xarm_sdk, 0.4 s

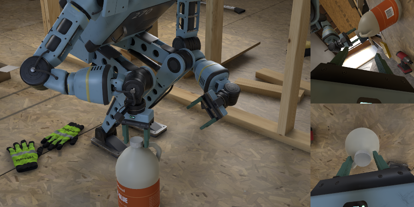R 371 -321 282, -1 0 -100, -93 -36 0, 62. L 413 -43 275, -4 -100 -8, 69 3 -73, 79. Camera 1279 -1221 1081, -60 66 -46, 74 67 -2
right.set_servo_cartesian([371.1, -320.6, 281.7, 179.7, 0.1, -69.1])
right.set_gripper_position(480)
left.set_servo_cartesian([413.2, -43.0, 275.0, -95.9, 43.1, 173.6])
left.set_gripper_position(610)

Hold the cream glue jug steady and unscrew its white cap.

right.set_servo_cartesian([371.1, -320.7, 282.0, 179.8, 0.1, -69.1])
right.set_gripper_position(36)
